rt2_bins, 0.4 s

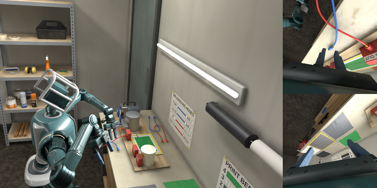R 306 -344 327, 39 -27 -88, 56 83 -1, 110. L 440 178 86, 16 -37 -91, 92 39 0, 28. Base. Camera 135 -1392 1137, 28 88 -39, 96 -27 7

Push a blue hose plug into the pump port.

0 128 128 128 128 128 128 0 143 111 118 151 136 86 191 128 128 128
